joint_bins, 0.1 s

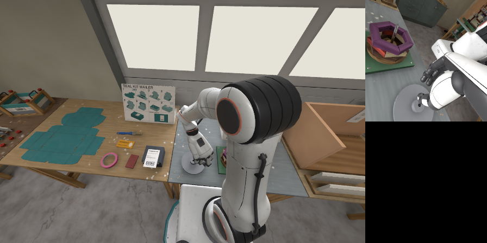R joints -25 16 125 -35 90 143, 350 80 98, -1 1 -100, -76 -65 1, 33, tips 21 39 177, 34 93 178, 9 93 178, -14 57 94, -30 56 84. Torso joints 576. Base. Camera 18 164 799, 65 6 -76, 9 -100 0

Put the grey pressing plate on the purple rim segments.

122 133 126 132 124 138 60 128 128 128 128 128 128 128 128 128 128 128 128 128 128 128 128 128 128 128
